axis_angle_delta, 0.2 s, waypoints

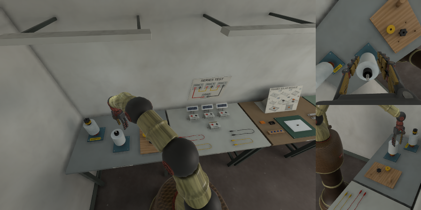R 705 259 239, -1 0 -100, -77 -64 1, 62. Camera 57 169 1103, 65 -23 -73, -33 -94 0

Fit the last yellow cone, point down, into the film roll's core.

position: -0.2 -4.4 -2.7; rotation: -0.42 -0.91 -0.06 0.4
